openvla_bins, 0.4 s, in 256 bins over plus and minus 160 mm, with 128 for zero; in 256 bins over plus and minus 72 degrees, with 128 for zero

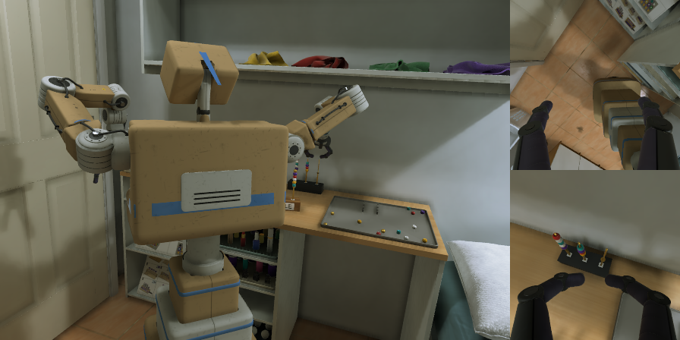R 289 -57 1639, -2 65 76, 100 7 -4, 27, tips 0 -22 130, 0 21 130. L -514 31 1301, -5 97 25, 91 -5 41, 126, tips 0 75 146, 0 -74 147. Base. Camera 521, 5 -97 -25

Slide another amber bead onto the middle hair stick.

154 166 68 125 176 141 54 128 128 128 128 128 128 128 128 128 128 128 128 255 128 128 128 128 128 128 128 128 128
